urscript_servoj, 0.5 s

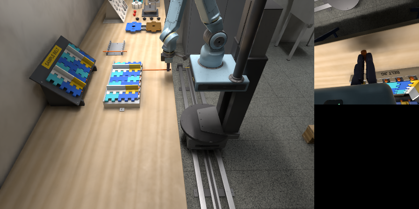R joints -11 22 23 138 -27 27 44, 347 169 65, 0 0 -100, -1 100 0, 6. Torso joints 484. Base. Camera 407 1194 738, 1 -73 -68, -100 0 -1
servoj([-0.1925, 0.3773, 0.3990, 2.4046, -0.4786, 0.4741, 0.7647])
rq_move(235)
set_torso([0.484])
set_base([0.000, 0.000, 0.0000])

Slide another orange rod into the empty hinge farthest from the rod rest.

servoj([-0.2112, 0.4097, 0.3683, 2.3988, -0.4994, 0.4418, 0.7893])
rq_move(255)
set_base([0.000, 0.000, -0.0001])
